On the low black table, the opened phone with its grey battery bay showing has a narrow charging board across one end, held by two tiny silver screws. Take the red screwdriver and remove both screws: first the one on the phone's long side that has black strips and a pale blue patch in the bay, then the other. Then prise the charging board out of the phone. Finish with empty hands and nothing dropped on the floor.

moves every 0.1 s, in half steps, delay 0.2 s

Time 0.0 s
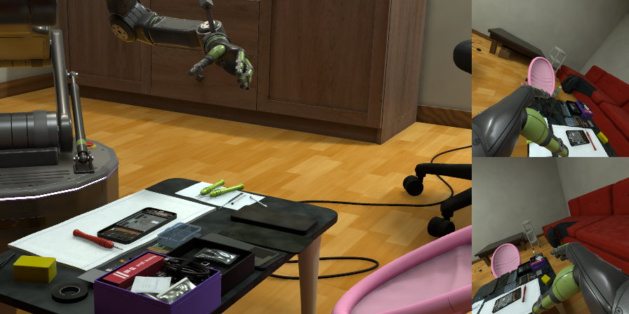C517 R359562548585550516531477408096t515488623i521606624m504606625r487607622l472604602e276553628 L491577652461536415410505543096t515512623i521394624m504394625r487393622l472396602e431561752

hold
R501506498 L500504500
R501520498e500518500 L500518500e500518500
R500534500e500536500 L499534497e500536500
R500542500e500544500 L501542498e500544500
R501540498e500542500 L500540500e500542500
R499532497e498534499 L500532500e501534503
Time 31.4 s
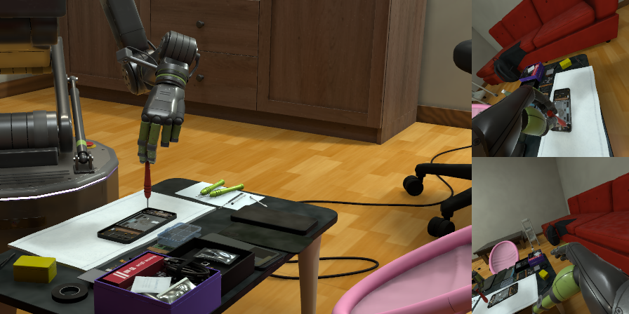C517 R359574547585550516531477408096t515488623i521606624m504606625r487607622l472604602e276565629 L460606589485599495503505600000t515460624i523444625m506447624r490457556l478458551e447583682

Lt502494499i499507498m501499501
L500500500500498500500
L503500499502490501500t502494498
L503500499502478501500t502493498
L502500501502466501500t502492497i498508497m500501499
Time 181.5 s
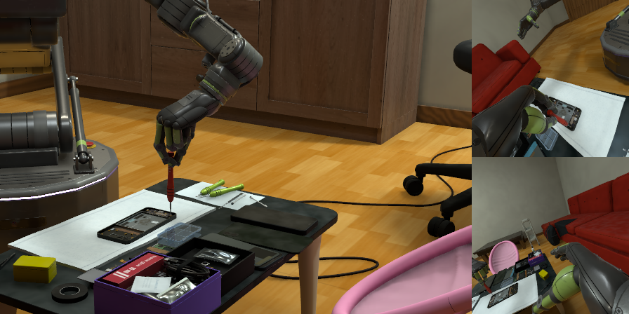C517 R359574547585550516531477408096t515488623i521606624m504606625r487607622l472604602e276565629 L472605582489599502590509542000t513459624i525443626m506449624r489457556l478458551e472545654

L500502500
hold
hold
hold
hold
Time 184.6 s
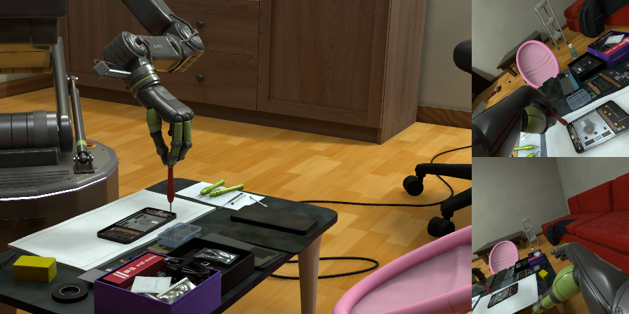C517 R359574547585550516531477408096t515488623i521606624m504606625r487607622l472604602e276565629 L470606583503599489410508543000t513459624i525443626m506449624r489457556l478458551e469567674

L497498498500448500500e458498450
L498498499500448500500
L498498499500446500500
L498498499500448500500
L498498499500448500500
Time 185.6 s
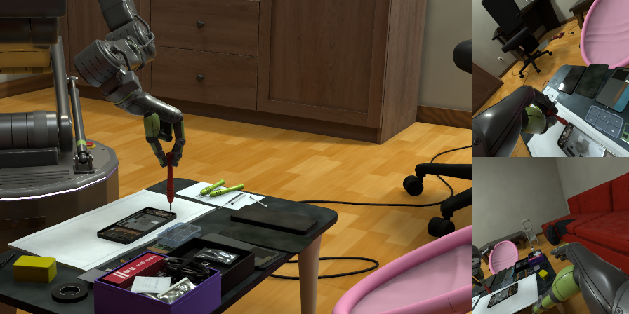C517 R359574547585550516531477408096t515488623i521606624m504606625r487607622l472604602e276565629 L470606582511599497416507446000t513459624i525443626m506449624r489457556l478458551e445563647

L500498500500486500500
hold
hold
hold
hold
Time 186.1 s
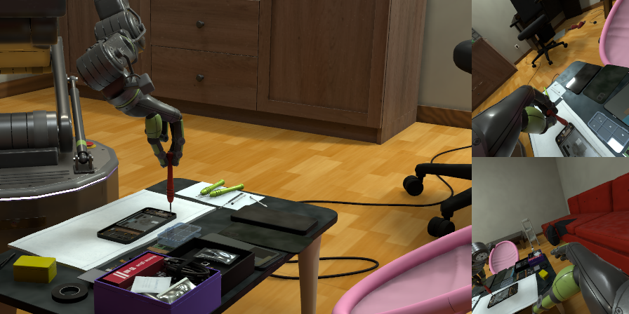C517 R359574547585550516531477408096t515488623i521606624m504606625r487607622l472604602e276565629 L469606582511599500427508432000t513459624i525443626m506449624r489457556l478458551e440557641

L502500501
hold
L502500501
Lt504491497
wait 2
L500492500e491504499
L500486500499504502500e483512504
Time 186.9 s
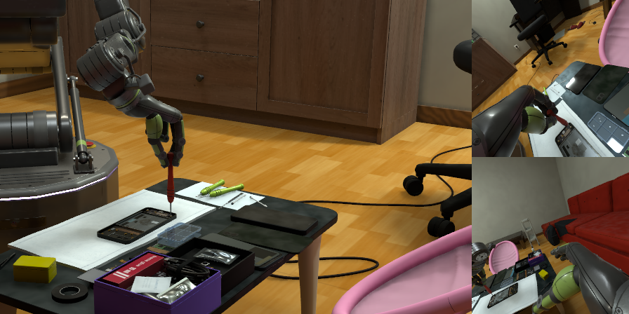C517 R359574547585550516531477408096t515488623i521606624m504606625r487607622l472604602e276565629 L470606582511599500427508432000t514459624i525443626m506449624r489457556l478458551e440557641

L499486502500522500500e490528520
L498488503502542497500e509542539
L500492504502564497500e533552561
L501496506502582501500e553554578
L501498506502590501500
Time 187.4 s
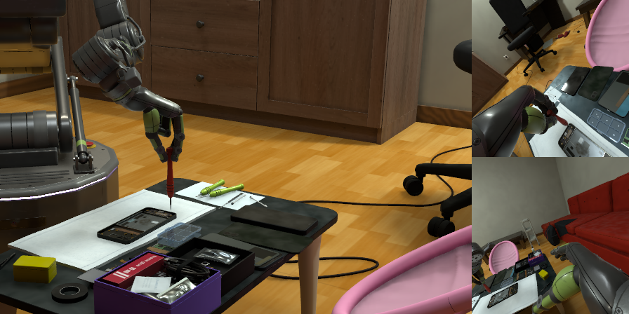C517 R359574547585550516531477408096t515488623i521606624m504606625r487607622l472604602e276564629 L469603582512599498413509451000t514459624i525443626m506449624r489457556l478458551e439562645

L502498504500590500500
L505498503499590502500
L505500503499590502500e577498584
L505500503499590502500
L507498504499590502500
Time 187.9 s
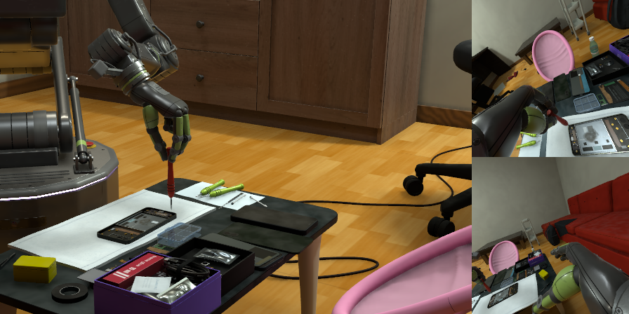C517 R359574547585550516531477408096t515488623i521606624m504606625r487607622l472604602e276565629 L470603583507599491406509532000t514459624i525443626m506449624r489457556l478458551e455573667

L508498503499592502500
L508498503499590502500
L509498501499586502500
L510496499500582504500
L509494496500578504500
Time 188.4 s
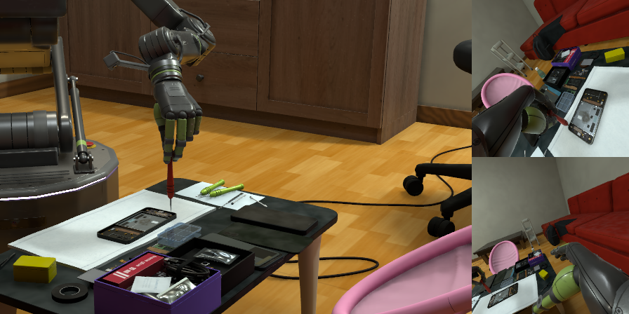C517 R359574547585550516531477408096t515488623i521606624m504606625r487607622l472604602e276565629 L471604584498599490464509593000t514459624i525443626m506449624r489457556l478458551e475565686

L509494494498572503500e529452480
L509496494499568502500
L508496495499570502500
L502498494499574502500
L502498494499578502500
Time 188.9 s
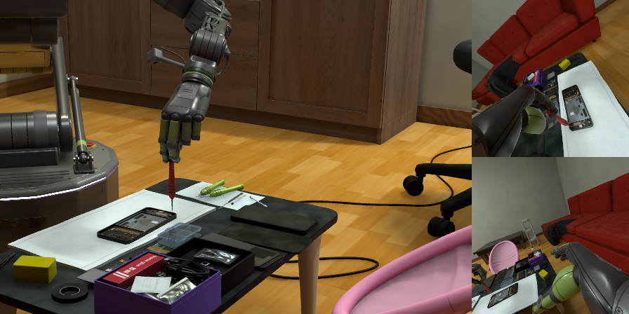C517 R359574547585550516531477408096t515488623i521606624m504606625r487607622l472604602e276565629 L472603583491599494533508594000t514459624i525443626m506449624r489457556l478458551e484552683

L500500496499582502500
L499502497498572499500
L500504496498556499500
L501502498500534500500
hold
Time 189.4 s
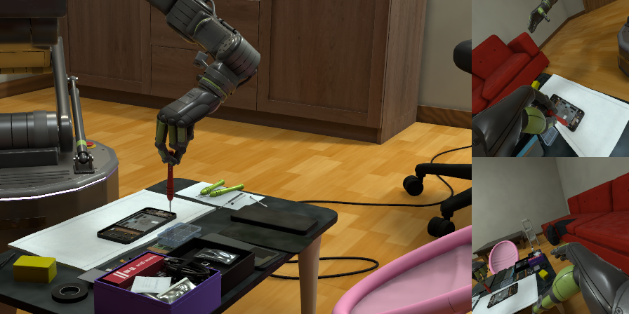C517 R359574547585550516531477408096t515488623i521606624m504606625r487607622l472604602e276565629 L472605582488599500585510551000t514459624i525443626m506449624r489457556l478458551e476549661

L502498501501502498500
hold
hold
hold
L502500504
hold
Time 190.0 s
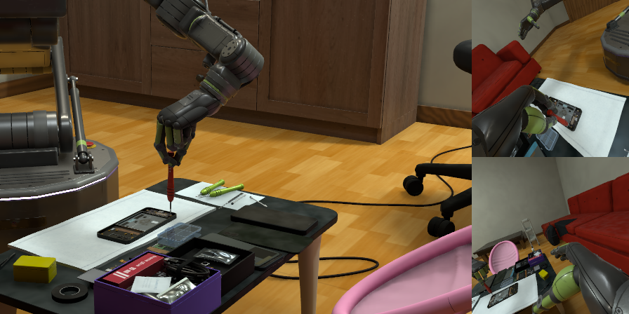C517 R359574547585550516531477408096t515488623i521606624m504606625r487607622l472604602e276565629 L473605582488599502590510542000t514459624i525443626m506449624r489457556l478458551e472545653

hold
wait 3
L499496502
hold
hold
hold
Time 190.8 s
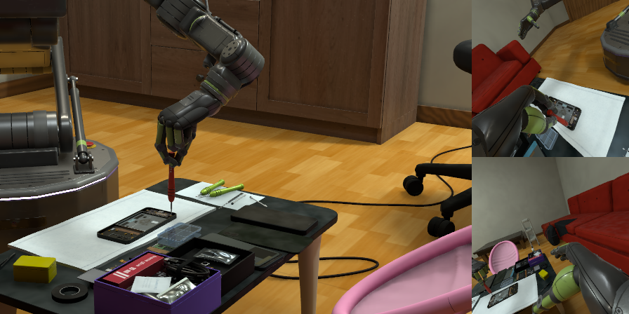C517 R359574547585550516531477408096t515488623i521606624m504606625r487607622l472604602e276565629 L473605582488599502590510542000t514459624i525443626m506449624r489457556l478458551e472545653

L497498501
hold
L498500499
L500502500
hold
Lt502491497i498509497
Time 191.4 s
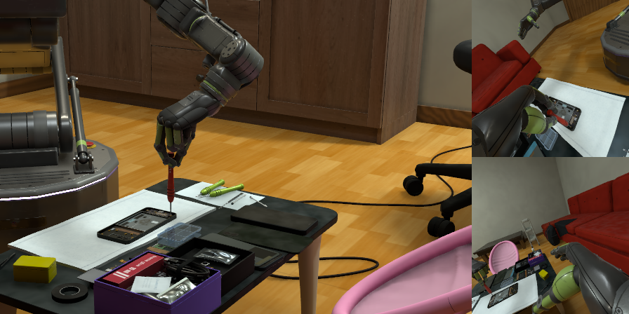C517 R359574547585550516531477408096t515488623i521606624m504606625r487607622l472604602e276565629 L472606582488599502590510542000t514459624i525443626m506449624r489457556l478458551e472545653

hold
hold
L499498502500488500500
L499498502500474500500
L498498503500460500500
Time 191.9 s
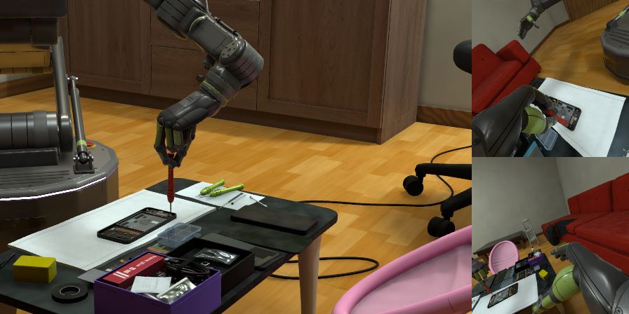C517 R359574547585550516531477408096t515488623i521606624m504606625r487607622l472604602e276565629 L473606582488599502590510542000t514459624i525443626m506449624r489457556l478458551e472545653

L498500503500452500500
L500498504500448500500
L500498504500446500500e528510568
L498500503498446499500
L498500503498448499500
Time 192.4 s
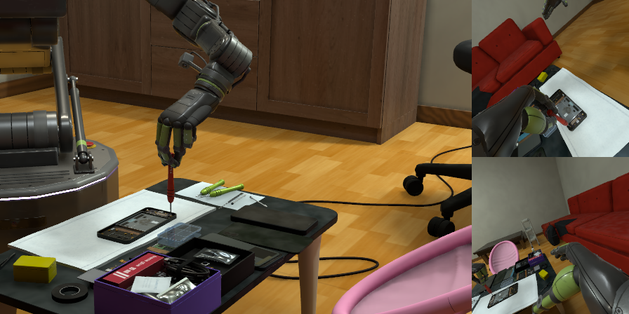C517 R359574547585550516531477408096t515488623i521606624m504606625r487607622l472604602e276565629 L472605583489599498564509576000t513459624i525444626m506449624r489457556l478458551e479552670

L497500505499448502500
L497500505499446502500
L498500503500446500500
L496500502500446500500
L496500502500446500500
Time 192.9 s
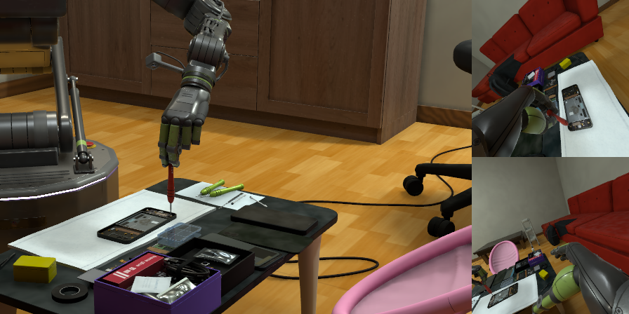C517 R359574547585550516531477408096t515488623i521606624m504606625r487607622l472604602e276565629 L472606583492599492520510598000t513459624i525444626m506449624r489457556l478458551e484552684

L496500502500448500500
L496500500500446500500
L496500500500446500500t504491497
L497500501500446500500
L497498501500446500500
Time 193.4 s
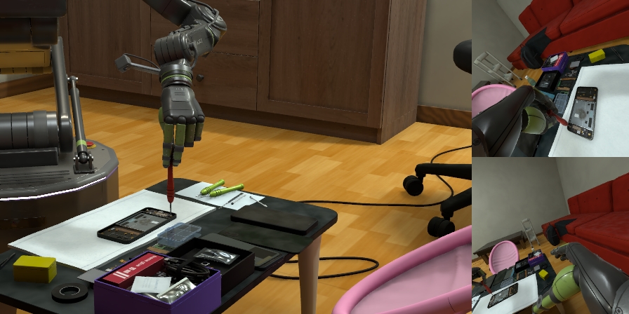C517 R359574547585550516531477408096t515488623i521606624m504606625r487607622l472604602e276565629 L471606583496599488470510595000t513458624i525444626m506449624r489457556l478458551e482558687

L497498498501446498500
L497498498501446498500
L497498498500446500500e459522460
L497498498502446501500
L495498497503446499500
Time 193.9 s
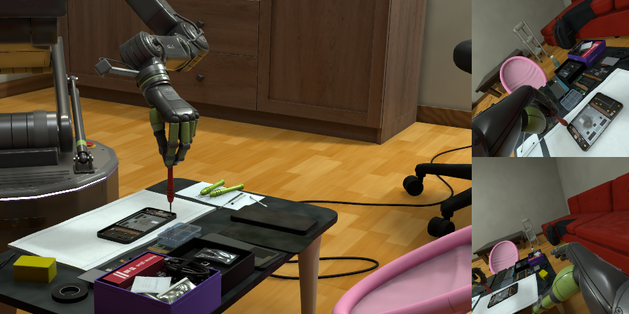C517 R359574547585550516531477408096t515488623i521606624m504606625r487607622l472604602e276565629 L471606583502599487427510568000t514459624i525443626m506449624r489457556l478458551e471567682

L495498497501446498500
L497498498501446498500
L497498498500448500500
L497498498500448500500
L498498499502448501500t503493498m500501500e460490447
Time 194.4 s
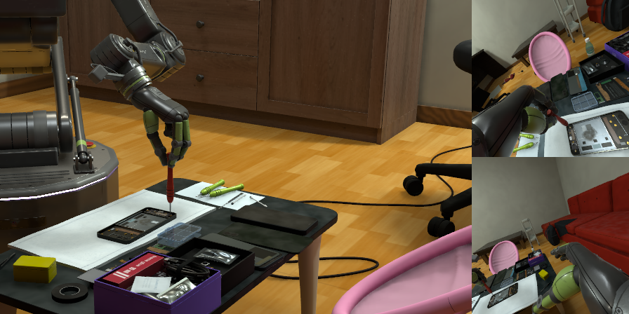C517 R359574547585550516531477408096t515488623i521606624m504606625r487607622l472604602e276564629 L470606583507599490403510523000t514459624i525443626m506449624r489457556l478458551e459571669

L498498499503446499500t503494498i497508497
L498498499501446498500m499500500
L499498497500448500500
L499498497500448500500m500499500
L499496497500448500500
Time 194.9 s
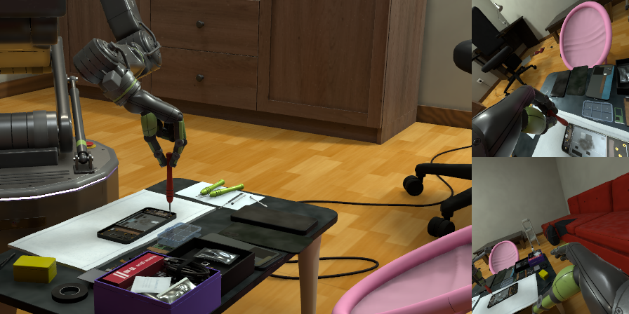C517 R359574547585550516531477408096t515488623i521606624m504606625r487607622l472604602e276565629 L469606582511599495404509473000t514459624i524443626m506449625r489457556l478458551e447569655

L501498498500450500500
L501498498500460500500
L500498500500472500500
hold
hold
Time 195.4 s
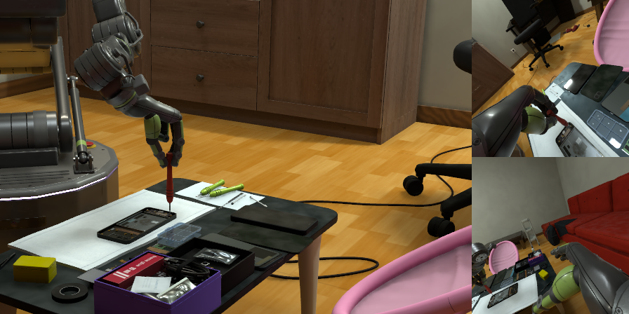C517 R359574547585550516531477408096t515488623i521606624m504606625r487607622l472604602e276565629 L469606582511599501425509435000t514459624i524443626m506449624r489457556l478458551e438559641

L502498501500500500500
Lt502494498
L500498500
hold
L500492500
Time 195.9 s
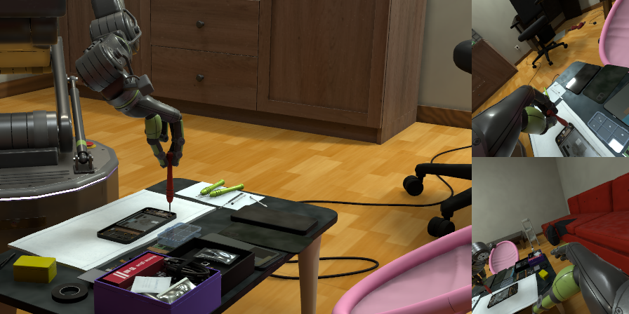C517 R359574547585550516531477408096t515488623i521606624m504606625r487607622l472604602e276565629 L470606582512599501427509432000t514459624i524443626m506449624r489457556l478458551e437557640

L500486500500504500500
L501486503501520498500
L500490504501542498500
L501494506501566498500
L502496504500582500500
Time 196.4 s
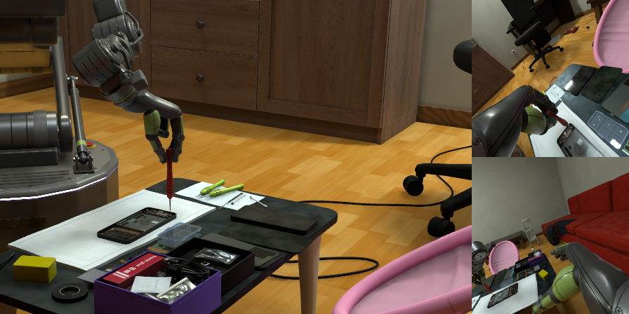C517 R359574547585550516531477408096t515488623i521606624m504606625r487607622l472604602e276565629 L469604582512599500420510441000t513459624i524443626m506449624r489457556l478458551e438559641

L501498506502588501500t503492497m500501500
L501498506500590500500t503491497i498509497
L502500504500590500500t503490497
L504500505499590502500
L507498504499590502500e581484582
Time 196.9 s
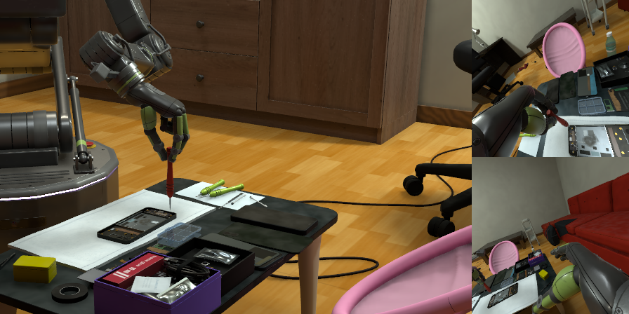C517 R359574547585550516531477408096t515488623i521606624m504606625r487607622l472604602e276565629 L470603583510599492402511516000t514459624i525443626m506449625r489457556l478458551e452571663

L507498504499590502500m500501499e582468576
L508498503499590502500e579456566
L508498503499590502500
L509496501501586503500
L510496499500582504500
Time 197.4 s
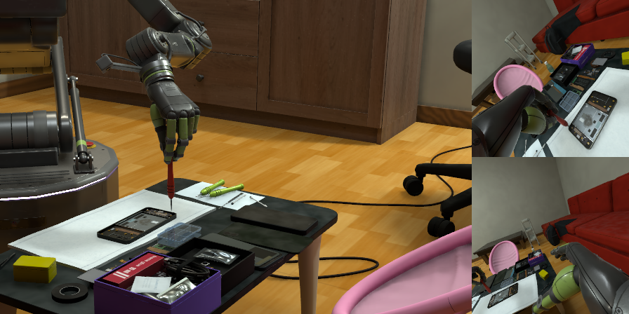C517 R359574547585550516531477408096t515488623i521606624m504606625r487607622l472604602e276565629 L471604583501599488449511585000t513459624i525443626m506449624r489457556l478458551e473566683

L509496496498576503500
L510494495498572503500
L508494495499568502500
L506496494499570502500
L503498495499572502500
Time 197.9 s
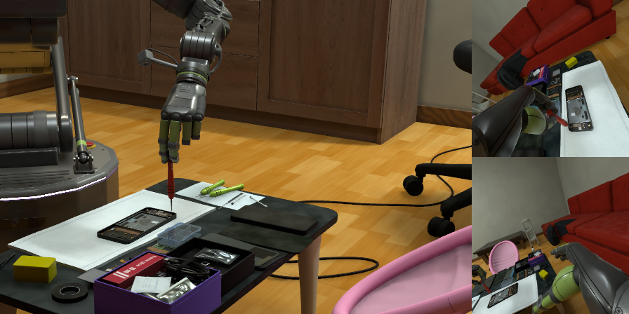C517 R359574547585550516531477408096t515488623i521606624m504606625r487607622l472604602e276565629 L472604583492599492521510597000t513459624i525443626m506449624r489457556l478458551e485553686

L502498494499574502500
L502500494499578502500
L500500496499572502500
L500502496500556500500
L499502497499538497500
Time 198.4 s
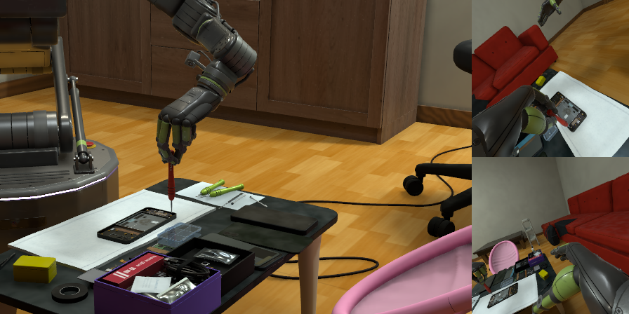C517 R359574547585550516531477408096t515488623i521606624m504606625r487607622l472604602e276565629 L473604582487599498578511561000t513459624i525443626m506449624r489457556l478458551e479550668

L500498500
L502498501501504498500t503494498i498508497m500499500
L502498501
hold
hold
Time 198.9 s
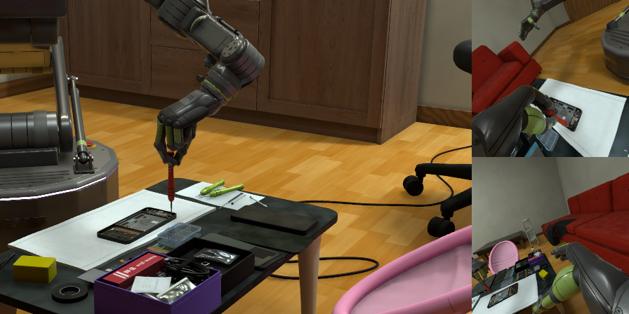C517 R359574547585550516531477408096t515488623i521606624m504606625r487607622l472604602e276565629 L472605582487599501590511542000t513459624i525443626m506448624r489457556l478458551e472545654

L498500503
L497500505
hold
hold
L500496500
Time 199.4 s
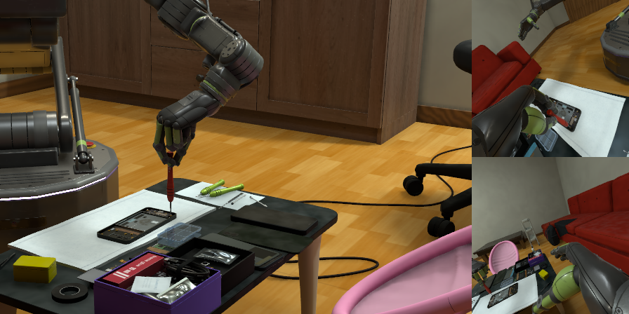C517 R359574547585550516531477408096t515488623i521606624m504606625r487607622l472604602e276565629 L472605582488599502590511542000t513459624i525444626m506448624r489457556l478458551e472546654

L501496498
L501500498
L498502499
hold
hold
L501498503
